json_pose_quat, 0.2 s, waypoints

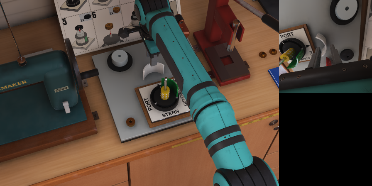R 842 149 98, 0 0 -100, 99 16 0, 27. Camera -4 323 1222, 54 -8 -84, -17 -99 -1
{"arm": {"position": [0.842, 0.149, 0.098], "rotation": [0.001, 0.649, 0.761, -0.001], "gripper": 0.027}}

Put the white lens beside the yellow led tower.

{"arm": {"position": [0.842, 0.149, 0.094], "rotation": [0.002, 0.654, 0.756, 0.000]}}
